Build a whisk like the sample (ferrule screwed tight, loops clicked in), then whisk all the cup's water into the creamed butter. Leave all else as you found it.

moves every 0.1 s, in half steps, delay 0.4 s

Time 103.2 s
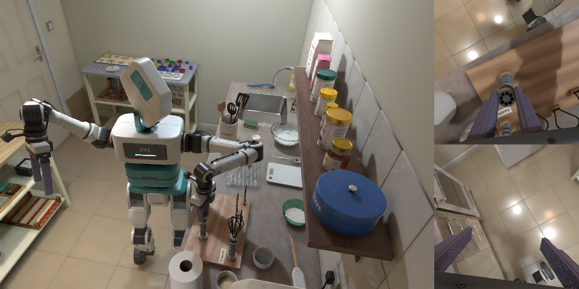C538 R351699430499594466432525569128e318669512 L496757447500600500556500583029e549704498

L500500500502604499500e498500497
L500500500502604499500
L500500500500596500500
L501500502500560500500
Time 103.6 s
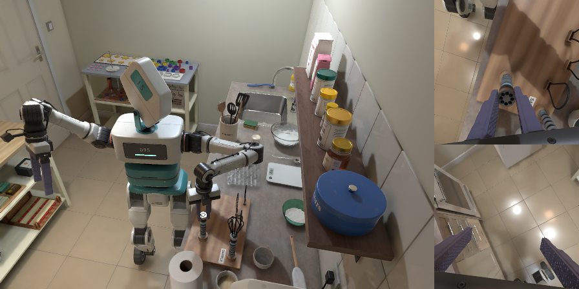C538 R351699430499594466432525569128e318669512 L496758447500600500598500519029e549706497

L501500502500522500500
hold
L500500500
L500500500500500500512
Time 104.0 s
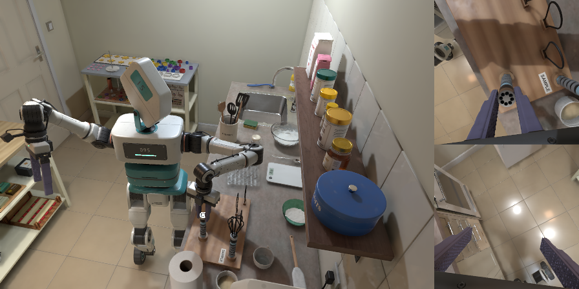C538 R351699430499594466432525569128e318669512 L496758447500600500586500450029e549707496

hold
hold
hold
hold
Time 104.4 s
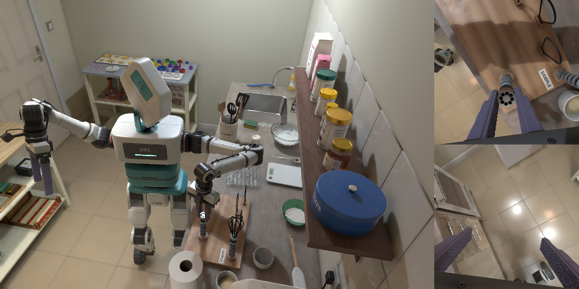C538 R351699430499594466432525569128e318669512 L496758447500600500584500446029e549708497

hold
hold
hold
L500500500500454500500
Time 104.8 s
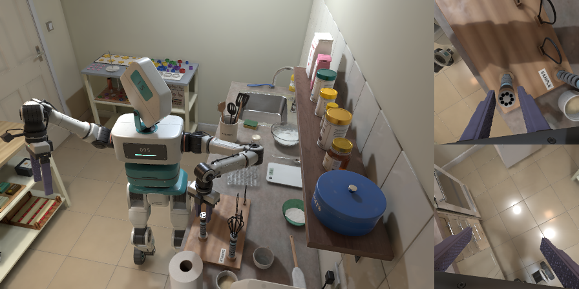C538 R351699430499594466432525569128e318669512 L496758447500600500584500446041e549708497

L500500500500408500500e498490501
L500500500500392500500
L500500500500390500500
L500500500500390500500e500494503
